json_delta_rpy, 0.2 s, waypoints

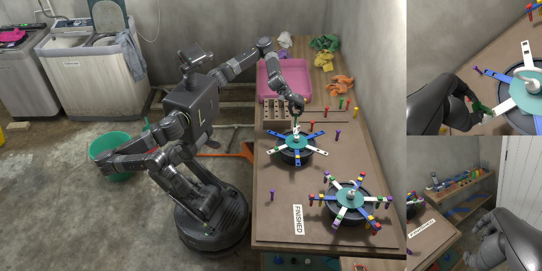R 301 -437 270, 44 48 -76, 75 -66 1, 23, tips 14 20 124, 15 74 125, 7 43 74, -10 41 66, -21 40 60. L 465 260 204, 1 1 -100, -92 -39 -1, 7, tips 15 -31 124, 16 -60 126, 6 -46 62, -10 -42 56, -22 -42 51. Base. Camera 862 -1132 1352, -44 61 -66, 86 50 -12

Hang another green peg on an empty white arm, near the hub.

{"right": {"grip": 0.25, "thumb": {"thumb_x": 0.1, "thumb_y": -0.1, "thumb_z": 0.0}, "index": {"index_x": 0.0, "index_y": -0.2, "index_z": 0.0}, "middle": {"middle_x": 0.0, "middle_y": 0.1, "middle_z": 0.2}, "ring": {"ring_x": 0.0, "ring_y": 0.0, "ring_z": 0.1}, "little": {"little_x": 0.2, "little_y": 0.0, "little_z": 0.1}}, "left": {"position": {"x": -0.3, "y": 1.6, "z": -5.0}, "rotation": {"roll": 0.3, "pitch": 0.1, "yaw": 0.0}, "grip": 0.00, "thumb": {"thumb_x": 1.3, "thumb_y": -11.5, "thumb_z": -3.3}, "index": {"index_x": 1.5, "index_y": 11.4, "index_z": -3.5}, "middle": {"middle_x": -0.1, "middle_y": 0.5, "middle_z": 0.7}, "ring": {"ring_x": -0.1, "ring_y": 0.2, "ring_z": 0.2}, "little": {"little_x": 0.3, "little_y": 0.0, "little_z": 0.0}}}
